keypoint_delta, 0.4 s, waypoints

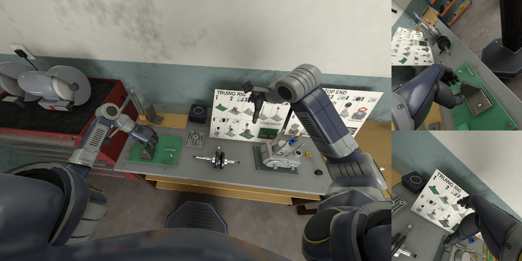R 238 400 381, 0 100 0, 11 0 99, 96, tips 15 -12 123, 21 106 124, 4 106 125, -13 107 122, -28 104 102. L -249 596 321, -7 100 5, -98 -8 18, 37, tips 14 -21 125, 21 -73 126, 4 -73 125, -13 -74 122, -27 -76 109. Base. Camera 729, 0 82 57, 100 0 0

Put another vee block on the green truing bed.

R500500500500500500500500500 L496467516510503483496500501t500496500i500505500m500504500r500504500l500504500 B500500500
